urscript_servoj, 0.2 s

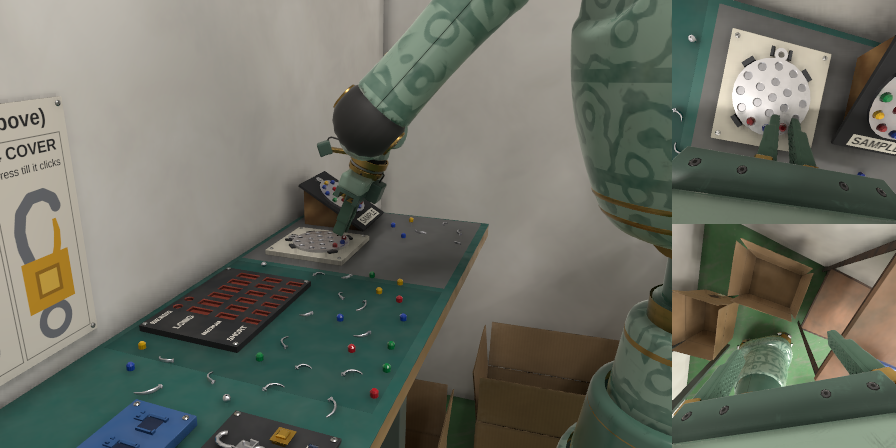R joints 32 -10 16 91 96 155 97, 479 -267 153, 0 0 -100, 0 -100 0, 110. L joints 17 41 -31 92 49 -96 111, 436 397 40, 22 31 -93, 81 -58 0, 13. Torso joints 419. Base. Camera -585 639 392, 93 -21 -31, -22 -97 -1
servoj([0.5658, -0.1721, 0.2713, 1.5801, 1.6762, 2.7102, 1.6851]) # right
rq_move(0) # right
servoj([0.2942, 0.7131, -0.5460, 1.6069, 0.8495, -1.6724, 1.9394]) # left
rq_move(224) # left
set_torso([0.419])
set_base([0.000, 0.000, 0.0000])

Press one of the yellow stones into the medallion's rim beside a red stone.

servoj([0.5652, -0.1724, 0.2711, 1.5815, 1.6752, 2.7110, 1.6842]) # right
servoj([0.2130, 0.7505, -0.5128, 1.7422, 0.8798, -1.7552, 2.0386]) # left
set_base([0.000, 0.000, 0.0004])
